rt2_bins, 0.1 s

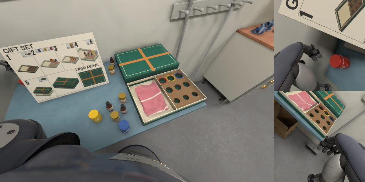R 268 -440 204, 0 0 -100, 71 71 0, 66, tips 15 6 125, 21 87 126, 4 87 125, -13 87 122, -28 89 109. L 315 813 155, -3 26 -96, -100 -9 0, 68, tips 15 -6 124, 23 -88 125, 6 -88 125, -10 -40 66, -22 -39 60. Base. Head 14 55. Camera 120 18 550, 56 14 -82, 24 -97 0

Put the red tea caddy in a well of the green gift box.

0 128 128 128 128 128 128 81 128 128 128 128 128 128 128 128 128 128 128 128 128 128 128 136 130 116 128 128 129 76 128 128 128 128 128 128 128 128 128 128 128 128 128 128 128 128 128 128 128 128
